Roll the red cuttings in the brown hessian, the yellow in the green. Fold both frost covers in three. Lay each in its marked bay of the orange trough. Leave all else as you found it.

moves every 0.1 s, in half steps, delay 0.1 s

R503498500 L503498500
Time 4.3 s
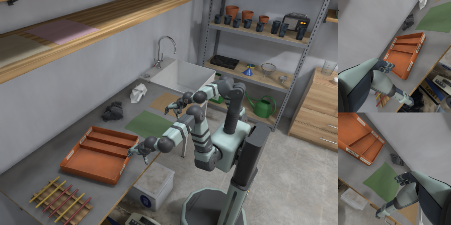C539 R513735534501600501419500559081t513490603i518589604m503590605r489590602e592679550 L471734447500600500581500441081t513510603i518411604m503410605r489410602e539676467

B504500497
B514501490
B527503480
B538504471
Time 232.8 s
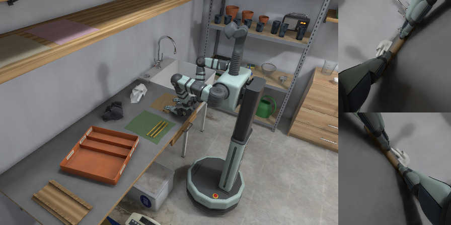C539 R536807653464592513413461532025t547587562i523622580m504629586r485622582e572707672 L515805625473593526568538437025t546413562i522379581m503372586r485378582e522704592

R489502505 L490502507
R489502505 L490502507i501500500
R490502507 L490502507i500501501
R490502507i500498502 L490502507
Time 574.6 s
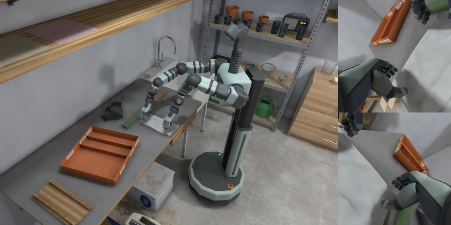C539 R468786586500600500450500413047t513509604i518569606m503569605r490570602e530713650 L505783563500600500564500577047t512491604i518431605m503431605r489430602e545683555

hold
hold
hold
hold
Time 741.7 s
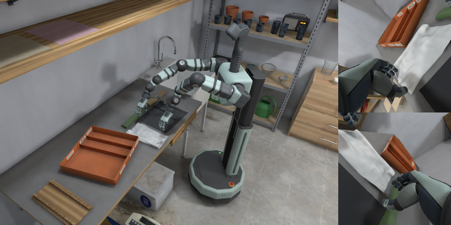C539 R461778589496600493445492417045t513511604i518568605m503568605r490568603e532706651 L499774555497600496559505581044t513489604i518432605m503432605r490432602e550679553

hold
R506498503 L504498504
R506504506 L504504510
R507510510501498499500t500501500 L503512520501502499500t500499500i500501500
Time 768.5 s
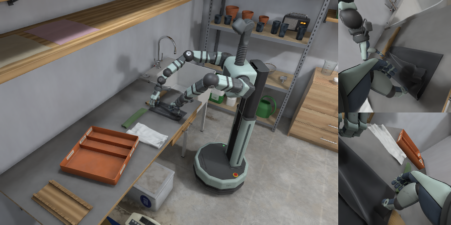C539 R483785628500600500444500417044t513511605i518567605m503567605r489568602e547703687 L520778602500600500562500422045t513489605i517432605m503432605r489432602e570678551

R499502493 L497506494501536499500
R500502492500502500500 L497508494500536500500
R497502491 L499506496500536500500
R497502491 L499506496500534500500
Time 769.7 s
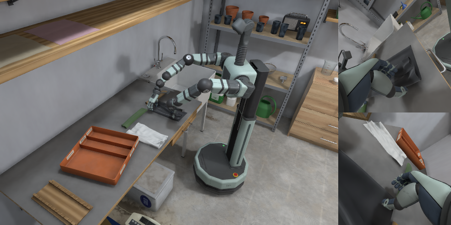C539 R480788622500600500442500418044t513511605i518567605m503568605r489568602e546708679 L517783598500600500482500402045t513489605i517432605m503432605r489432602e563692558

R500500494 L499508496500526500500
R501502496 L500506497500518500500
L501502499500510500500
hold
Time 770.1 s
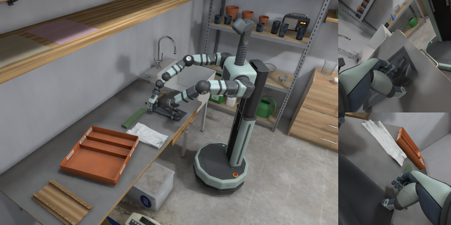C539 R480789621500600500442500418044t513511605i518567605m503567605r489568602e546709678 L516785597500600500468500405045t513489605i517432605m503432605r489432602e562696560

hold
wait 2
L503498503
R504496504 L501496504
hold
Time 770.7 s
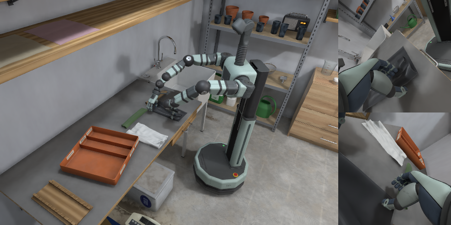C539 R480789621500600500442500418044t513511605i518567605m503568605r489568602e546709677 L516785598500600500468500405045t513489605i517432605m503432605r489432602e561696560

R504498501
hold
hold
R504500501 L503502500
R504504501 L503506500
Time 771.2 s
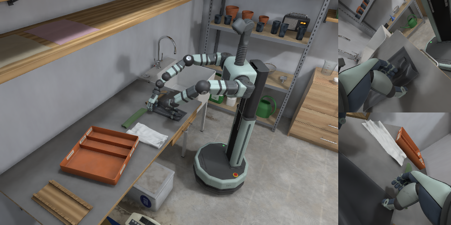C539 R480789621500600500442500418044t513511605i518567605m503568605r489568602e546709678 L516785598500600500468500405045t513489605i517432605m503432605r489432602e561696560

R504508501 L501508499
R503508500 L501510499
R503508500 L501510499
R504508501 L501510499
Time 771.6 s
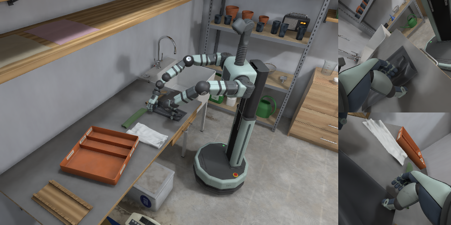C539 R480790621500600500442500418044t513511605i518567605m503567605r489568602e546710677 L516787597500600500468500405045t513489605i517432605m503432605r489432602e561698560

R503508503501500499500 L504510499
R503508503 L504510499
R504508499 L501510499
R504508499 L501510499
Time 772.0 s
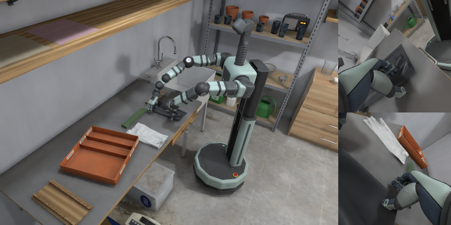C539 R480793621501600500442501418044t513511605i518567605m503567605r489568602e547712676 L516789597500600500468500405045t513489605i517432605m503432605r489432602e561700561

R504506501 L503508500501500501500
R504506501 L501508499
R504504501
L503502500
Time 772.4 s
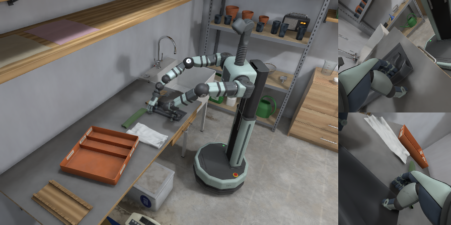C539 R480795621500600500442501418044t513511605i518567605m503568605r489568602e547713675 L516791597500600500468500405045t513489605i517432605m503432605r489432602e561702561

hold
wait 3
R504500501
R504502501 L503500500
R504504501 L503502500
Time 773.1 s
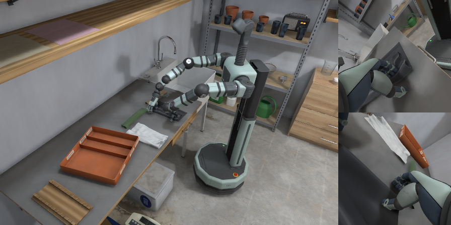C539 R480795621500600500442501418044t513511605i518567605m503568605r489568602e547714675 L516792597500600500468500405045t513489605i517432605m503432605r489432602e561702561

R503504500 Lm501501500
R501504501 Li500501500
R504504501 L503502500
R504504501
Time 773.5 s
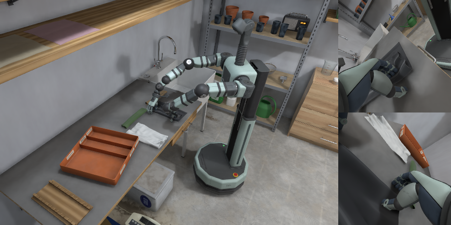C539 R480796621500600500442501418044t513511605i518567605m503567605r489568602e547715675 L516792597499600501468500405045t513489605i517432605m504432605r489432602e561703561

Lm500501500r500500499
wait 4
Rt499501499 L503502500r500500501
Rt500503500i500498500m500498500r500497500 L503504500t500497500i500503500m500503500r500502501
R504504504t500506500i500497500r500494500 Lt500493499i500504500m500502500r500506500
R506504506t500501500i500499500m500499500r500499500 L504502501t500499500i500501500m500501500r500501500
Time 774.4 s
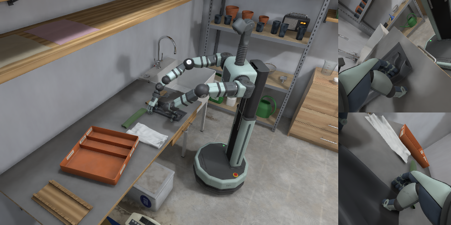C539 R480796621501600501442501418043t513511604i518566605m503567605r489567602e547715674 L516792597499600501468501405042t513488605i517433605m504433605r489433602e561703561

R506504506t500504500i500497500m500497500r500498500 L504502501t500498500i500503500m500503500r500503500
R506504506t500504500i500495500m500495500r500496500 L503502503t500496500i500505500m500505500r500504500
R506504506t500504500m500495500 L504502504t500496500
R506504506t499504500i500495500m500495500r500495500 Lt500496500i500505500m500505500r500505500
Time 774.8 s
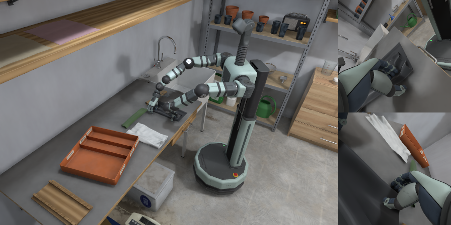C539 R480796622501600501442501418035t513515604i518562605m503563605r489563602e547714676 L516792598499600501468501405035t513484604i517436605m504436605r489437602e561703561

R506504506t499504500m500496500r500496500 L504502501t500496500i500505500m500505500r500504500
R506504506i500495500m500495500r500495500 Lm500505500r500505500
R506504506t499503500 L506504500t500496500i500505500m500505500
R506506506t499503500i500495500m500495500r500495500 Lt499496500i500505500m500505500r500505500
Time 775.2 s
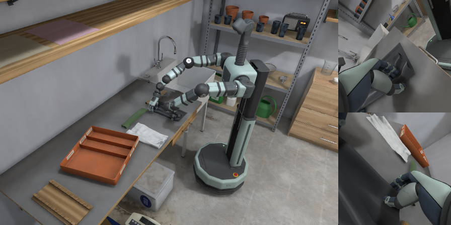C539 R481796623501600500442501418024t514519604i518556605m503557605r489557602e547713677 L516792599499600501468501405026t513479604i517441605m504442605r489443602e561702561

Rt499503500 L503502500t499496500i500505500m500505500
R506504506t499503500i500495500m500495500r500495500 L504502501t500496500i501505500m500505500r500505500
R506506506t499503500 Lt500496500i501506500m500505500
R506506506t499505501i500495500m500495500r500495500 L504504501t500496500i500506500m500505500r500505500
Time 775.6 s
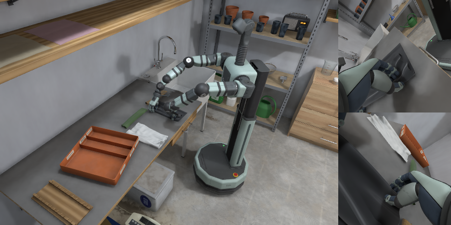C539 R481796624500600500442501418017t514522604i518552605m503553606r489553602e547713678 L517792599499600501468501405017t513475605i518445606m504446605r489447602e560702561

R506504506t499503500 Lt500496500i500506500m500505500
R506506506t499504500i500494500m500493499r500495500 L506504500t500495500i500507500m500505500r500506500
R504506507t499506500i500493500m500493499r500495500 L506504500t501494500i500508500m500505500r500506500
R504506507t499505500i500493500m500493499r500495500 Lt501493500i500509499m500506500r500506500
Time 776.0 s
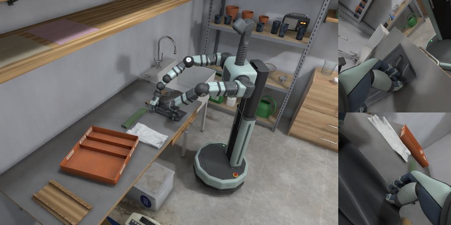C539 R482796624500600500442500418012t513525604i518549606m503550606r489548602e547713679 L517792600499600501468501405011t512474605i518449607m504451606r489452603e560702562

Rt499505500i500492498m500493499r500494500 Lt501492499i500510498m500506499r500506500
R504506504t499504499m501496498r500494500 Lt501495499i500510497m500507499r500506499
Rt501519493i499487495m501492496r500494500 L503504500m500507499r501506499
Rt503533485i497482491m501488494 Lt503482495i499509497m500505498r501505499
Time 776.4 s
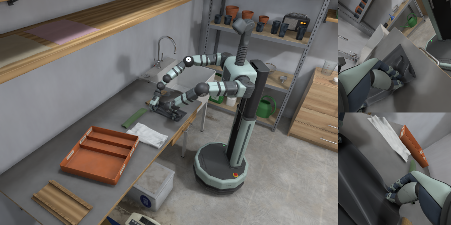C539 R482796624500600500442500418005t513526605i518542605m503545606r489541603e546712680 L517792600499600501468501405004t510473606i518457606m504455606r489458603e560701562

Rt504539479i496478488m501488494 Lt505468486i498515493m500507495
Lt508457476i497522488m501511493
Ri495476487m502490495 Lt509459476
Lt509460477
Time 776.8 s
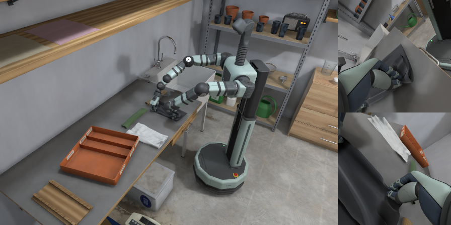C539 R482796624500600500442500418000t514532604i519543606m502542605r489539603e546712680 L517792600499600501468500405000t509469605i517459605m502457605r489459603e560701562

Rt504535479m502489494 Lr502507496
hold
hold
Rm501489494
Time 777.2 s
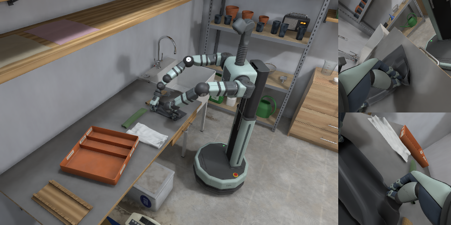C539 R482796624500600500442500418000t514532604i519543606m503541605r489538603e546712680 L517792600499600501468500405000t508467604i518460605m501457605r490460603e561701562

R501504507i496475486 Lr501505497
R503496506 L503496500
R503486506 L503486500497500497500
R501478504 L503480500
R504476501 L504478501
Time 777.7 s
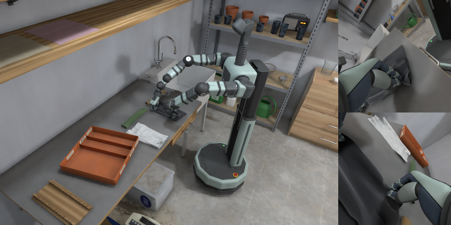C539 R482795625501600500442501418000t514532604i518543606m504541605r489538603e546711681 L517791600500600500468500405000t508465604i518461604m501456605r490461602e561700562

R504482501500502503500 L506484500
hold
R503498500500500500500
hold
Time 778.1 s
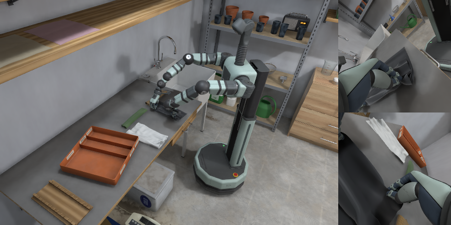C539 R482791625500600500441500419000t514532604i518543606m504541605r489538603e546708683 L517787600500600499468500405000t508464604i517462604m501456606r490462602e561697562

hold
hold
hold
R503492503 L504492501
